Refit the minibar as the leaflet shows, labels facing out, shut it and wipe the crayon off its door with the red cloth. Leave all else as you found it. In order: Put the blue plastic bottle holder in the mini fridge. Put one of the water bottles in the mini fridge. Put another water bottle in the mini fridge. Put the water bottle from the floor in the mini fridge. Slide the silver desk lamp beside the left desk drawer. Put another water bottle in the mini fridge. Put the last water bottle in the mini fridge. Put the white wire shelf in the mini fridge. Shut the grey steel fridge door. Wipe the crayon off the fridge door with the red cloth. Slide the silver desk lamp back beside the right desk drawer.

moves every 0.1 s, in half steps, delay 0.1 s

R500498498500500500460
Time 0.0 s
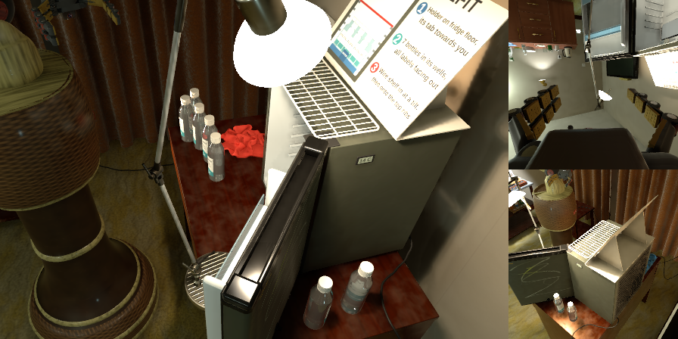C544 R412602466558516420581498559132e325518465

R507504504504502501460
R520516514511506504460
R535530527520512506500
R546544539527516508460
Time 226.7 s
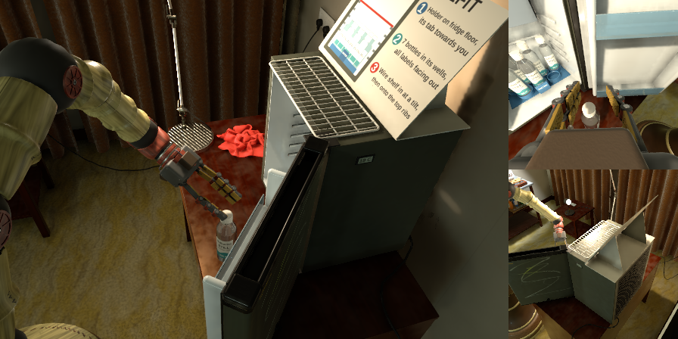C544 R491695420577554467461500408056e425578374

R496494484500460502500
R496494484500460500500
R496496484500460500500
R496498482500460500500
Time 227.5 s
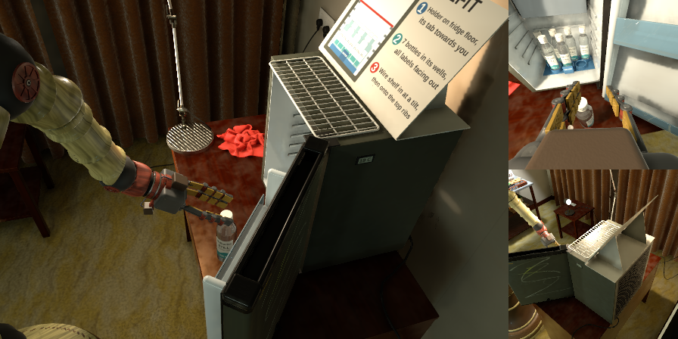C544 R490694416582555514517500401056e422566353

R494500485500460500500
R494500485500460500500
R496500484500460502500
R494500485502460501500
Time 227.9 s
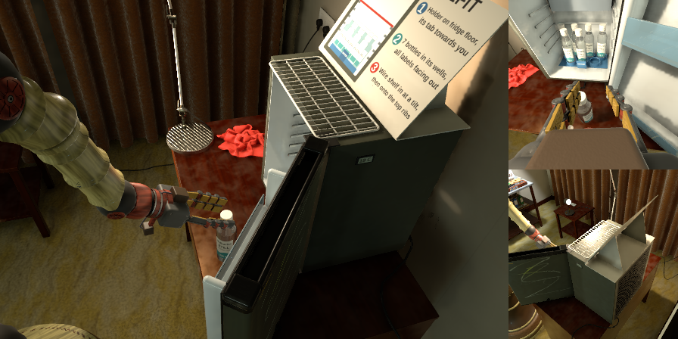C544 R489695413574555538546499411056e424563338

R494502485502460501500
R492502485500460500500
R493502487500458500500
R494502485500458500500
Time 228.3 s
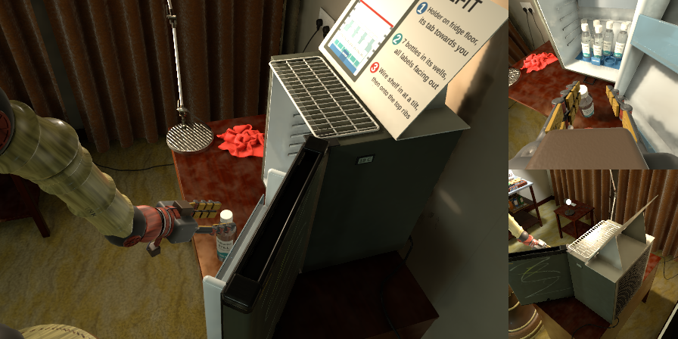C544 R488696410560555558569500428056e426564327

R494502483500460502500
R494500485500462500500
R495500487500462500500
R495502489500468500500
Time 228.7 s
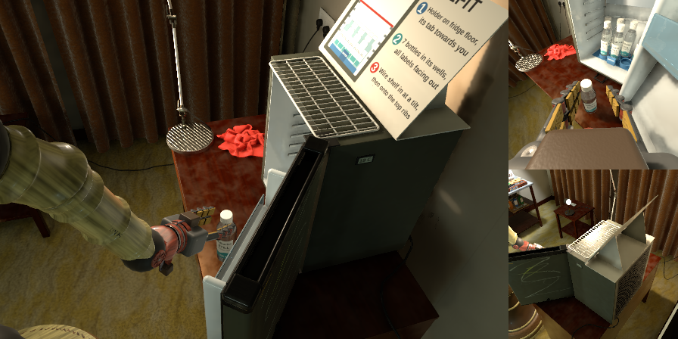C544 R487697408544555571585500447056e428565321

R496500493500476502500
R497498497
hold
hold
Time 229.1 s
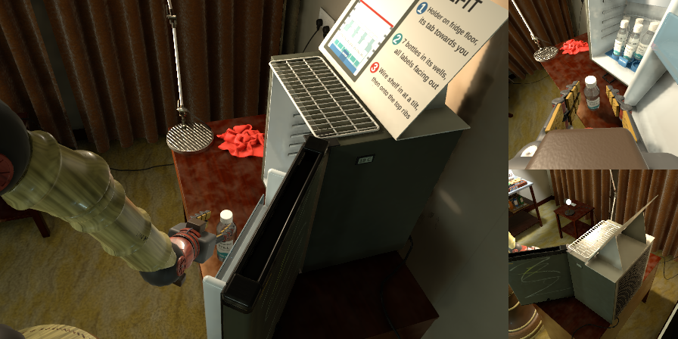C544 R486698406530556577593501463056e433565321

hold
hold
hold
R504498516500498500500
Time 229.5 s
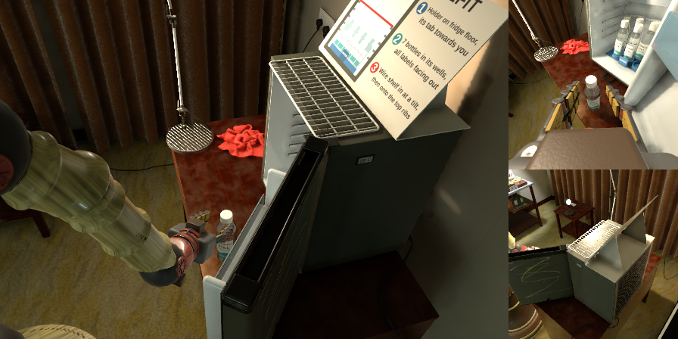C544 R486698406531556577593501462056e433565321

R511502537
R518506561500496500500
R521514571500494500500
R516526562
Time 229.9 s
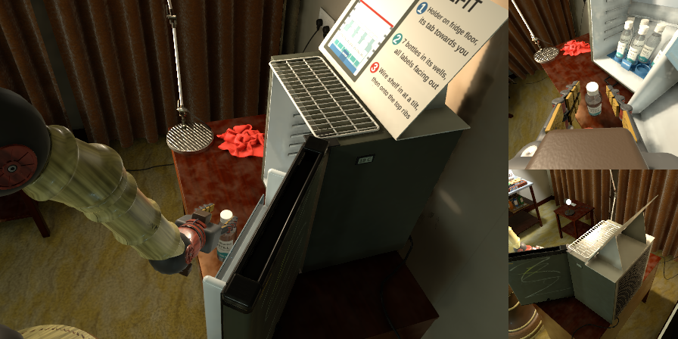C544 R489700418528556578594501465056e437568328

R512538542
R507540523
R505532513
R501518504
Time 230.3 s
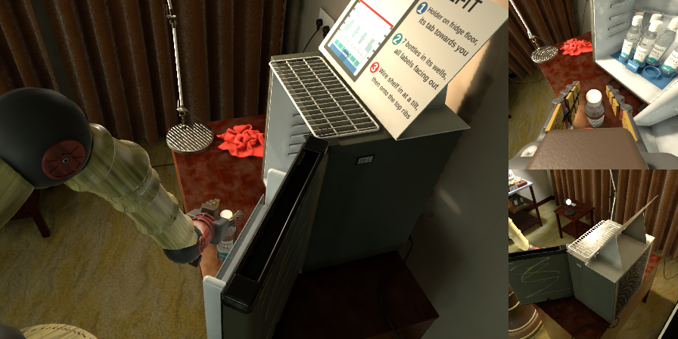C544 R491707425528556578594501466056e442573335

hold
hold
R499496496500500500464
hold
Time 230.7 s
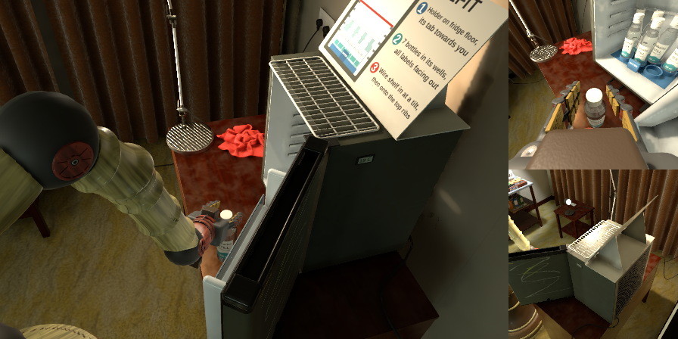C544 R491709425528556578594501466056e443575337

hold
hold
hold
hold
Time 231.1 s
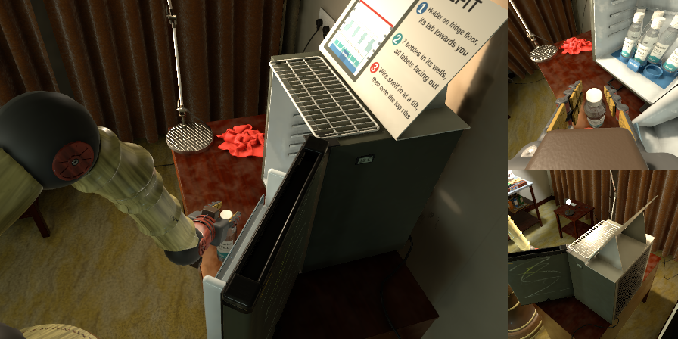C544 R491709425528556578594501466038e443575337

hold
hold
hold
hold
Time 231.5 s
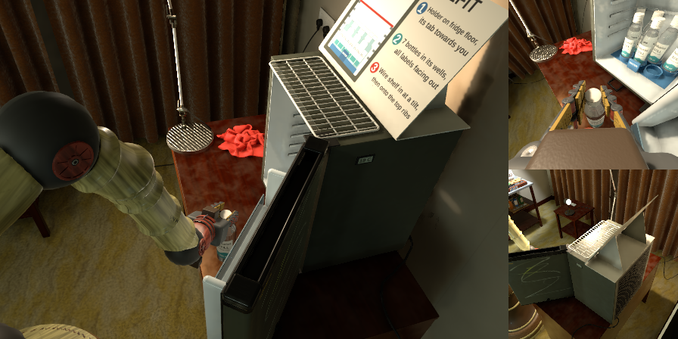C544 R491709425528556578594501466031e443575337

R499494496
R499476496
R501456498
R502442500
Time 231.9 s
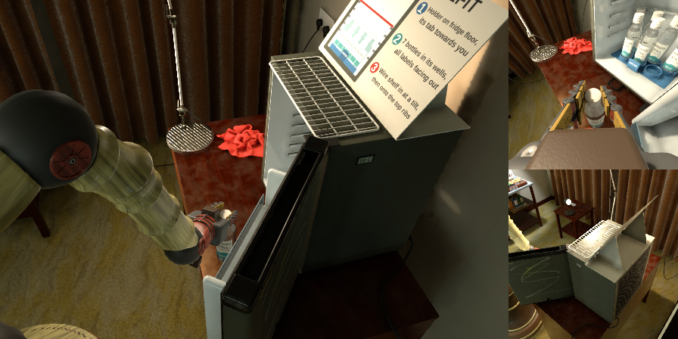C544 R492706425528556578594501466031e441573335

R499446496
R499466496
hold
hold
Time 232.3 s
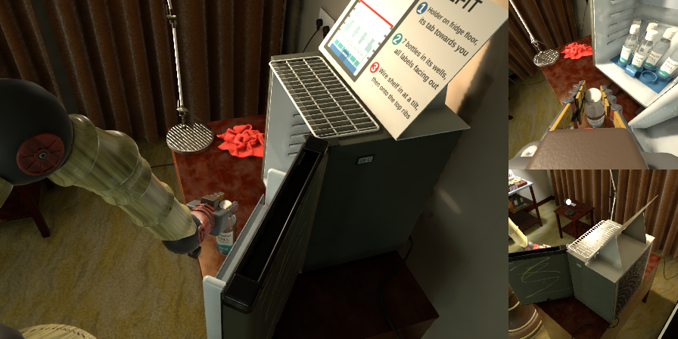C544 R491699425528556578594501466031e439569332

hold
hold
R501492498
R514488505502508500500
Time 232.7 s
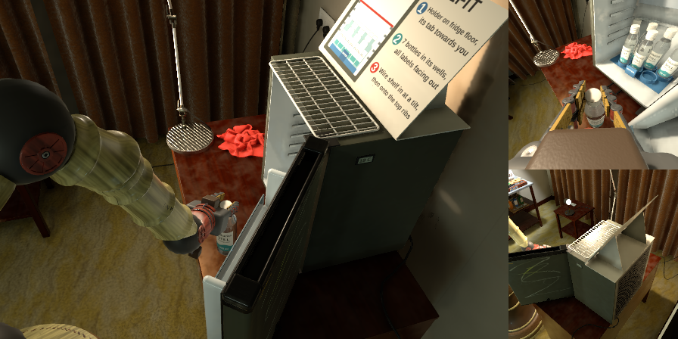C544 R492699425528556578594501466031e439569332

R530486514502518500500
R549482524500528500500
R560476529500534500500
R567470534500538500500
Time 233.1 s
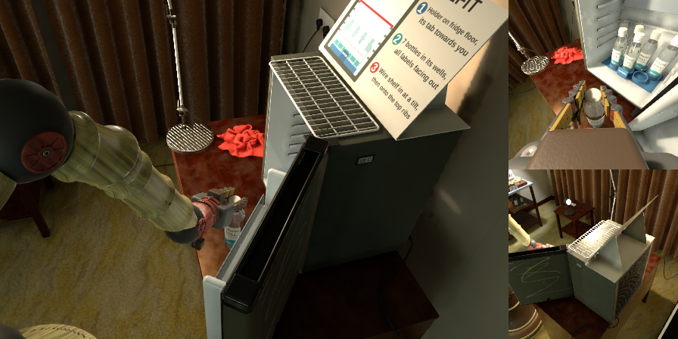C544 R501697430541556572587501450031e438570334

R567470534500540500500
R568472536500540500500
R566472536500540500500
R570472535502540500500
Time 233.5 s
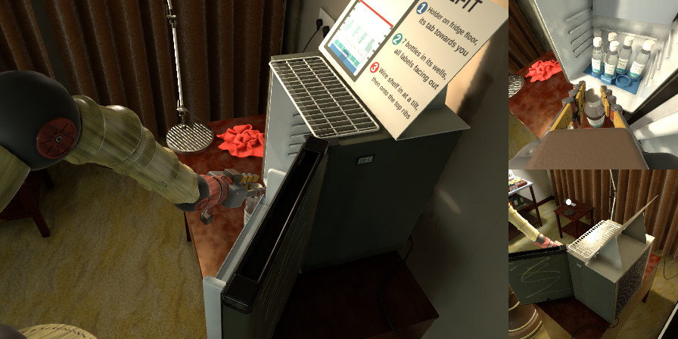C544 R515692438559556558570501428031e439570342

R575472530502540500500
R580474516500540502500
R587472504500542500500
R594474497502542500500
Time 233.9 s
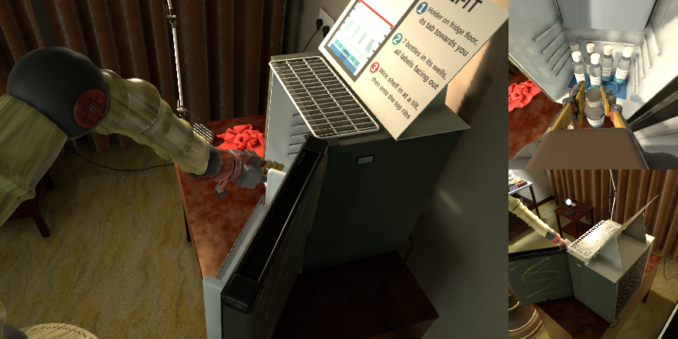C544 R532688442572557539547501412031e444570354

R597480494502540500500
R599486502502540500500
R599494510500538498500
R597508519500528498500
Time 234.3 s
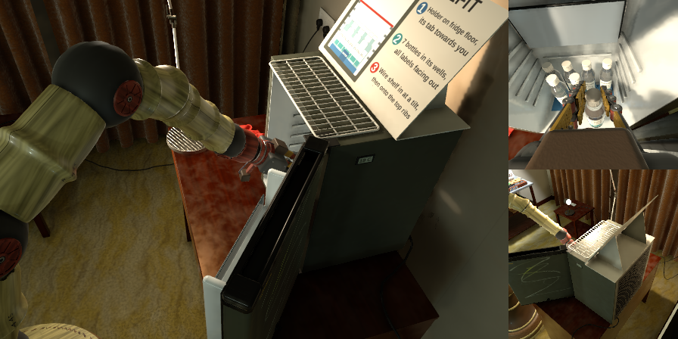C544 R552686443580557518520502402031e453575365

R595520519501518498500
R579518512
R557512507
R529500501
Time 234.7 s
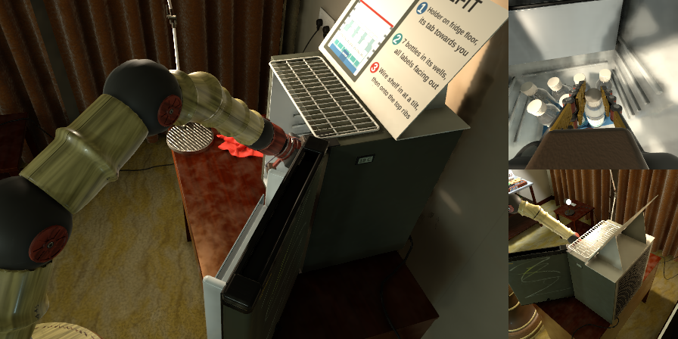C544 R567691446581557511512502401031e461583371

hold
R498492499500500500500
hold
hold
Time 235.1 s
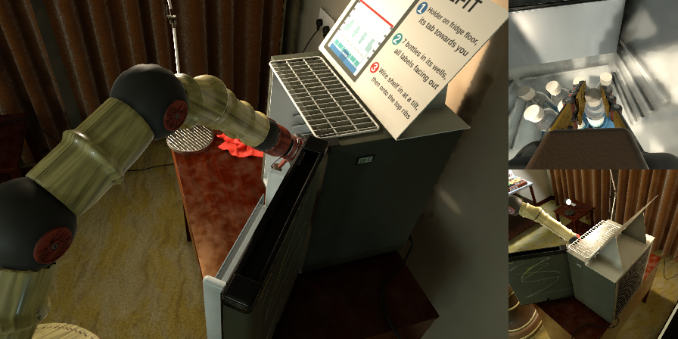C544 R569691447582557511512502401031e463585371

hold
hold
hold
R504498489
R507504484
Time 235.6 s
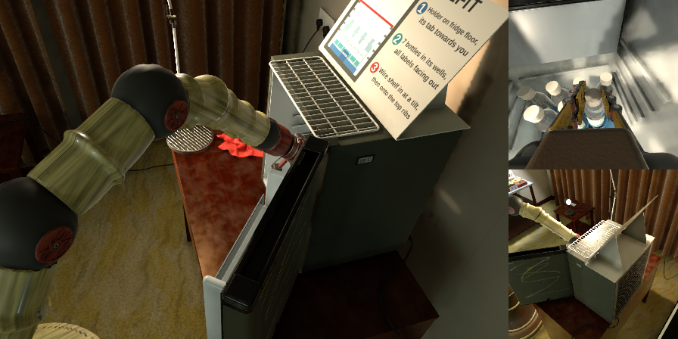C544 R570691447581557511512502401031e463586371

R507512486
R502516491
R499518496
R497514497
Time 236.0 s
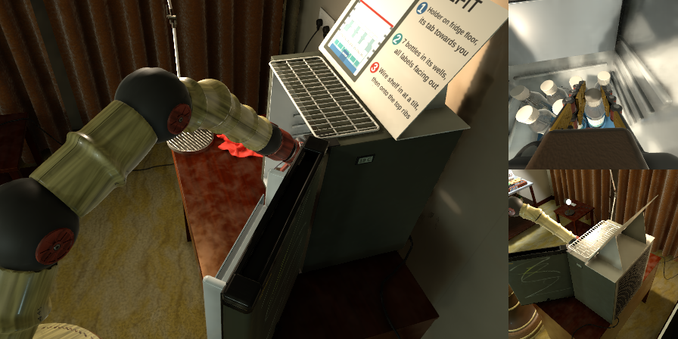C544 R571695445581557511512502401031e465588372

R497506497
R499498496
hold
hold
hold
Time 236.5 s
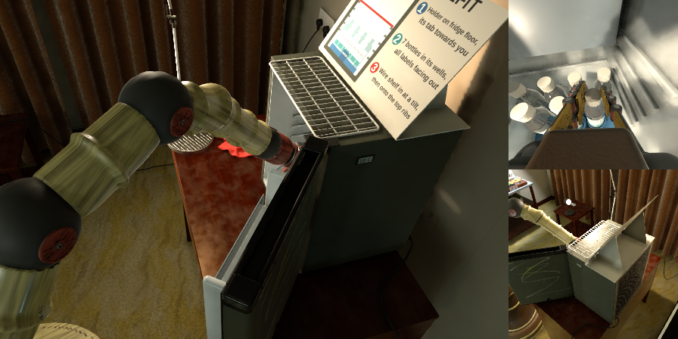C544 R571697445581557511512502401031e465589372

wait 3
R497504497
R497512497500500500517
R499512496
R499502496
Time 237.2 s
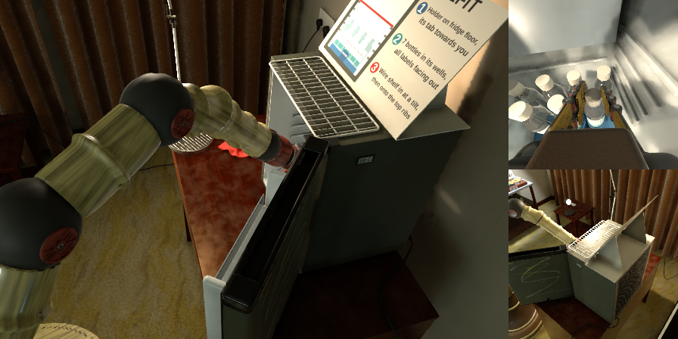C544 R571699445582557511512501401031e465590373

hold
hold
hold
hold
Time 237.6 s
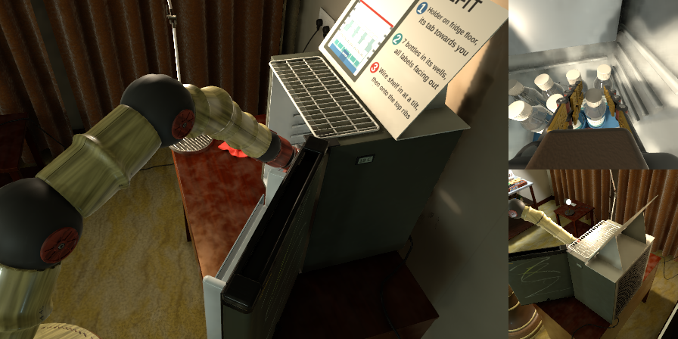C544 R571700445581557511512501401048e465590373

hold
R495494497
R480484494
R461470491500500500492
R440452487498498499500
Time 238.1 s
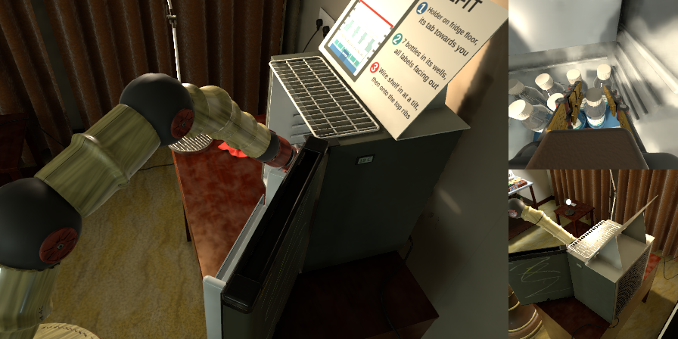C544 R568698445581557511512501401048e463587372

R429444488491496496500
R434442489481492490500
R445446492473488488500
R452448495470486484500
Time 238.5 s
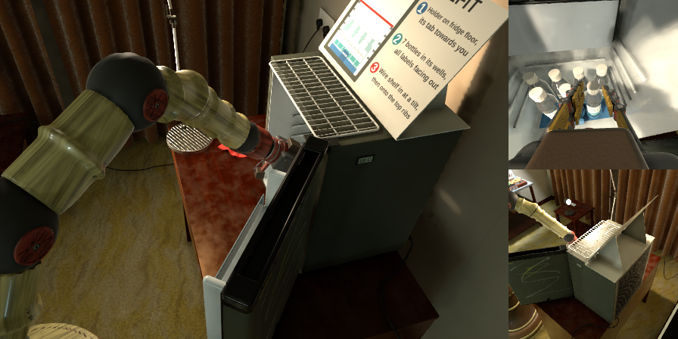C544 R556689443583555511516495401040e456579369

R454446496470486484500
R452446495468486485500
R452444495468486485500
R452444495467486483500
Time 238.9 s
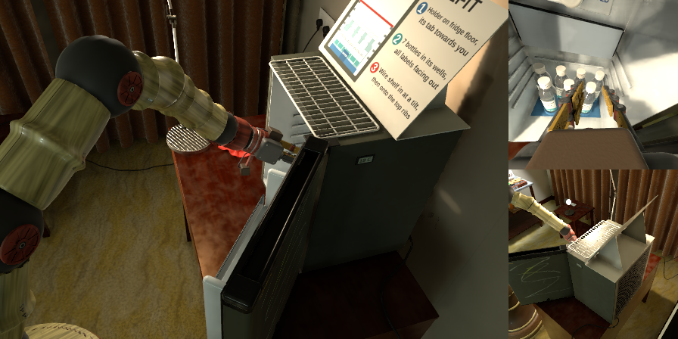C544 R545677443588547508525469408040e446572367

R454444496469486483500
R452446499470486484500
R452446497470486484500
R452446497470486484500
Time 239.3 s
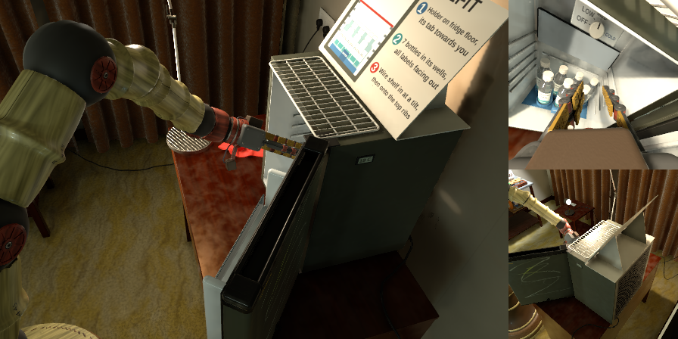C544 R535667443592539509530447420040e439567365

R452446499470486484500
R453444501470486484500
R455446500468486485500
R457444500469486483500
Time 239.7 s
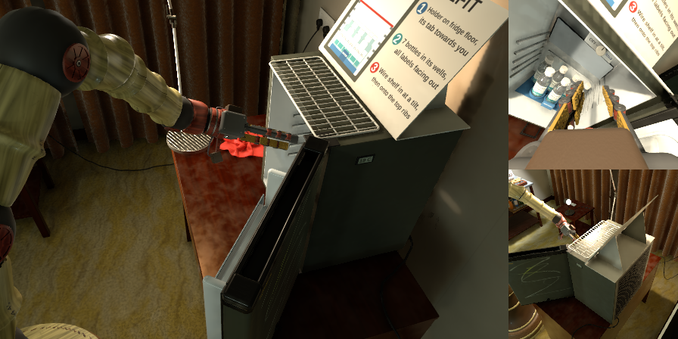C544 R526656443595530511530428437040e433562362

R460442503469486483500
R464438502470486484500
R466436504470486484500
R468436503470486484500
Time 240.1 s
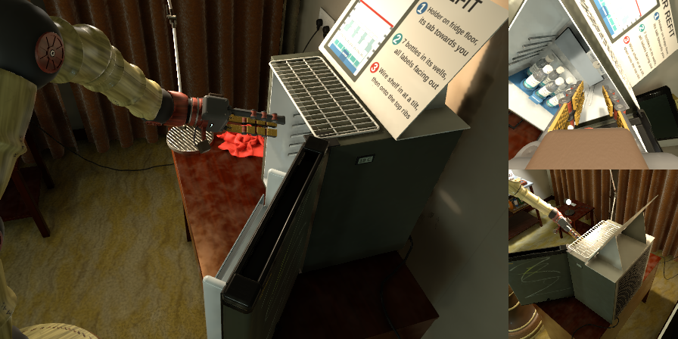C544 R518646444596523514527415456040e429558359

R471434507470486484500
R475434506470486484500
R475434508470484484500
R477434507472484484500
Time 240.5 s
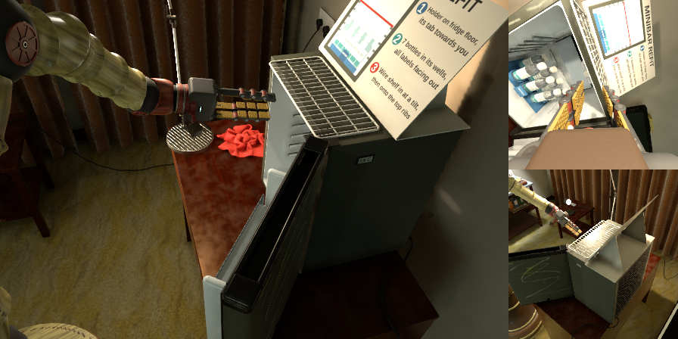C544 R512632446597516521520404481040e424552352

R479436507474486486500
R482450504479490489500
R488464503484492491500
R494478499
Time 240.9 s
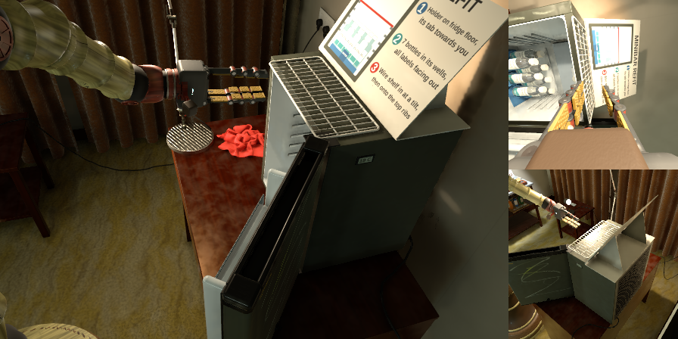C544 R508622448596512526513401498040e423549347

hold
hold
hold
R512514499501500496500
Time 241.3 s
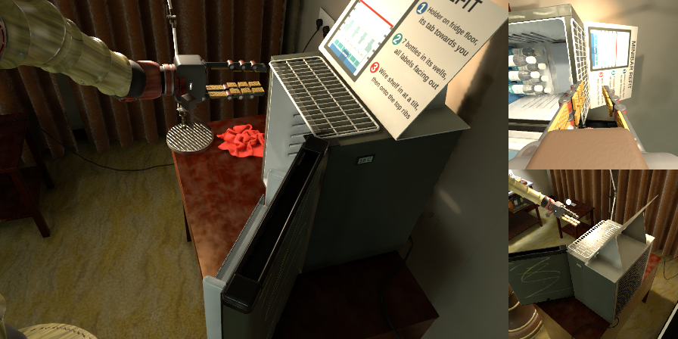C544 R507619448595511528511401502040e422548346

R529532501502500491500
R548554505504502489500
R560556509505502486500
R560548511504502489500
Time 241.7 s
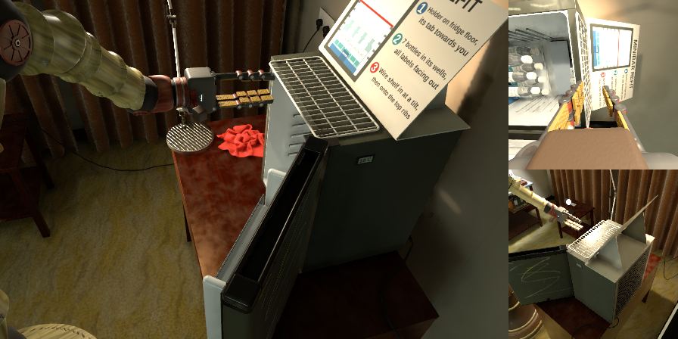C544 R514627450596505527505400501040e425553352

R558526511
R549508507501500498500
R540500503
R523496501
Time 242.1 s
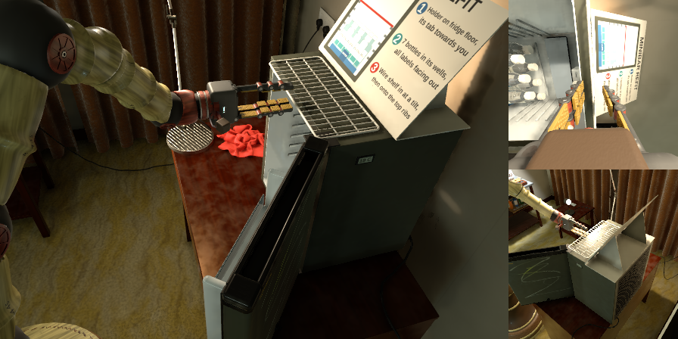C544 R526633453596501526501400499040e433560361

hold
hold
R497496497500500500460
R499496496
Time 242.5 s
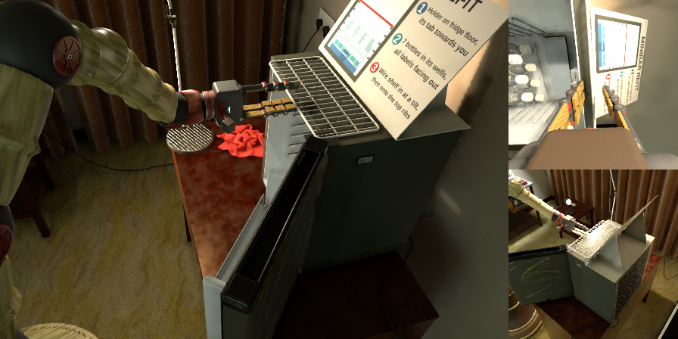C544 R527633453596501527501400500040e434560361

hold
hold
hold
hold
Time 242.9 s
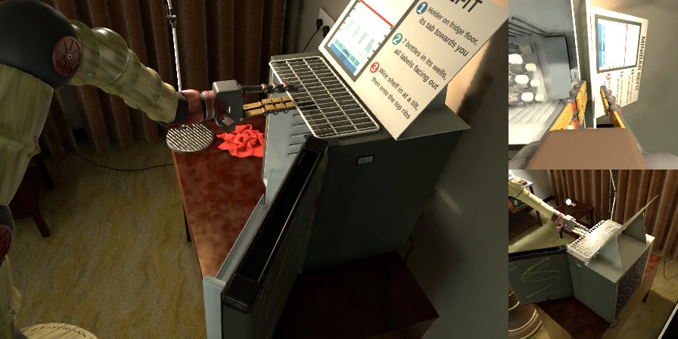C544 R528633453596501526501400500025e434560361

hold
hold
hold
hold
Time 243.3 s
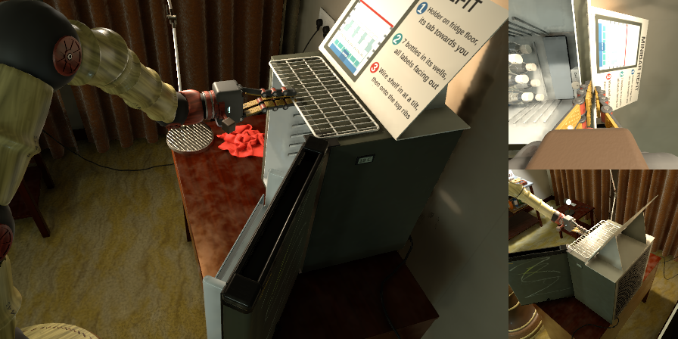C544 R528633453596501526501400500006e434560361

hold
hold
hold
hold
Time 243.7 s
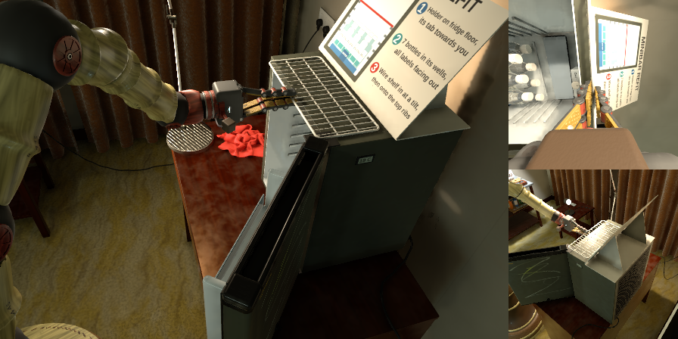C544 R528633453596501526501400500005e434560361

R486476493
R469460489
R437458486
R412472482500502498500
R392484488
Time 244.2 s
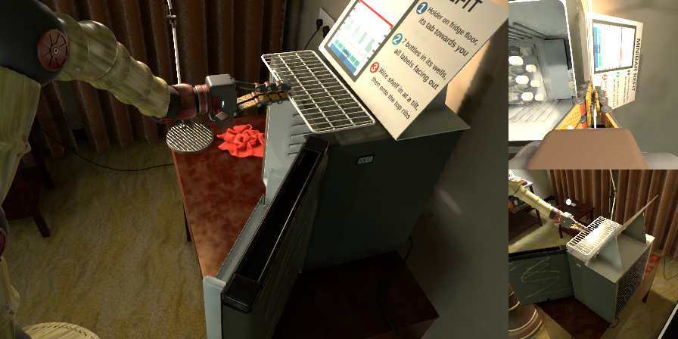C544 R519628451596502527502400500005e427556356

R390492493
R391496492
R395502490504500499500
R412528486513500501500
